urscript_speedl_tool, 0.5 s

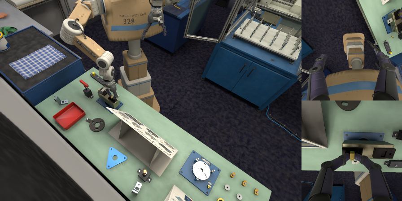R -201 883 635, 0 100 0, -78 0 63, 7, tips 0 -11 146, 0 12 146. L 56 588 895, 0 100 0, -93 0 -37, 126, tips 0 75 146, 0 -74 147. Base. Camera 1004, 5 82 57, 100 -6 0

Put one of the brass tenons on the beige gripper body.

speedl(in_tool([0.002, 0.004, 0.007, 0.00, 0.00, 0.00]), a=5) # right
rq_move(255) # right
set_thumb([0.000, 0.000, 0.000]) # right
set_index([0.000, 0.000, 0.000]) # right
speedl(in_tool([0.000, 0.000, 0.000, 0.00, 0.00, 0.00]), a=5) # left
rq_move(0) # left
set_thumb([0.000, 0.000, 0.000]) # left
set_index([0.000, 0.000, 0.000]) # left
set_base([0.000, 0.000, 0.000])
